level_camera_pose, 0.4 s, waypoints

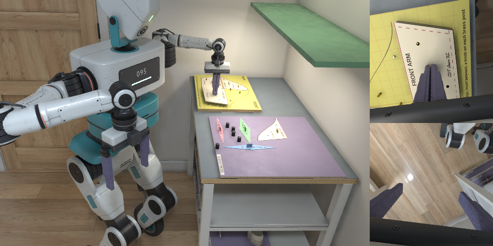R -151 629 768, 0 100 0, 62 0 79, 128. L 185 746 1611, 0 100 0, -100 0 -1, 1. Base. Camera 795, 1 51 86, 100 -3 0
R462657442500600500562500579128 L546686653500600500400500499001 B500500500

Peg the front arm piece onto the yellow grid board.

L546690652500600500400500498000
